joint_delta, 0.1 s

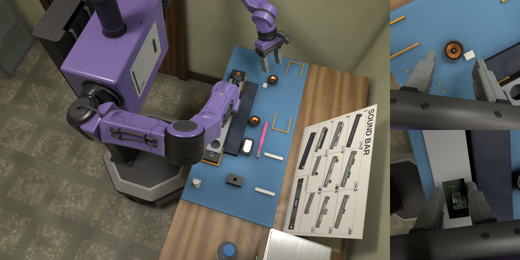R joints 107 8 54 106 88 44 -12, 382 66 54, 0 28 -96, 100 0 0, 38. L joints 77 78 89 116 64 62 -14, 501 289 101, 35 -26 -90, -60 -80 0, 56. Torso joints 702. Base. Camera 486 -544 1160, -16 40 -90, 95 32 -2

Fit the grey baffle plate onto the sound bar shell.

R523523512522511513503501 L482475487479488463523500 B500500500
